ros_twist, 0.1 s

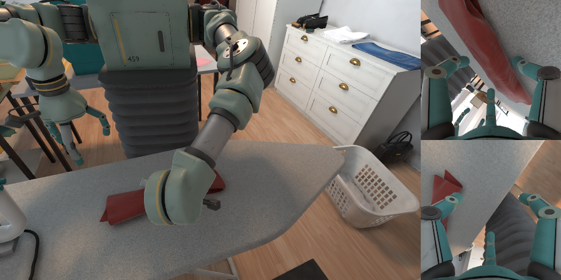R 380 -152 1021, -1 0 -100, -98 -20 1, 109, tips 0 -63 147, 54 32 147, -54 31 147. L 483 68 934, -62 -13 -77, 76 16 -63, 86, tips 0 51 147, 44 -25 147, -44 -25 147. Base. Camera 822 126 1394, -75 9 -66, 10 99 1

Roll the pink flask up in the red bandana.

right_twist: {linear: {x: 0.000, y: 0.000, z: 0.000}, angular: {x: 0.00, y: 0.00, z: 0.00}}
right_gripper: {position: 0.110}
right_thumb: {thumb_x: 0.000, thumb_y: 0.000, thumb_z: 0.000}
right_index: {index_x: 0.000, index_y: 0.000, index_z: 0.000}
right_middle: {middle_x: 0.000, middle_y: 0.000, middle_z: 0.000}
left_twist: {linear: {x: -0.033, y: 0.006, z: 0.114}, angular: {x: 0.16, y: -0.63, z: 0.00}}
left_gripper: {position: 0.110}
left_thumb: {thumb_x: 0.000, thumb_y: 0.000, thumb_z: 0.000}
left_index: {index_x: 0.000, index_y: 0.000, index_z: 0.000}
left_middle: {middle_x: 0.000, middle_y: 0.000, middle_z: 0.000}
cmd_vel: {linear: {x: 0.000, y: 0.000}, angular: {z: 0.00}}
